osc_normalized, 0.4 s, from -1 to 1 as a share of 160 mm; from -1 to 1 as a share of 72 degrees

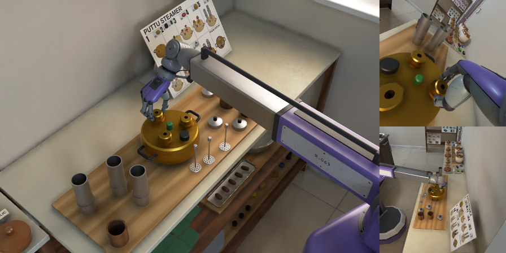R 801 281 131, 1 0 -100, -19 98 0, 38, tips 15 21 122, 24 75 123, 6 74 123, -9 32 78, -18 32 70. Base. Camera -201 689 1148, 62 -33 -71, -48 -88 -1

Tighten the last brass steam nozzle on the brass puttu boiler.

[-0.002, -0.001, -0.002, 0.000, 0.001, -0.198, 0.58, 0.019, 0.147, -0.056, -0.013, -0.081, -0.018, 0.000, -0.079, -0.031, 0.000, -0.008, -0.024, 0.011, -0.007, -0.027, 0.000, 0.000, 0.000]
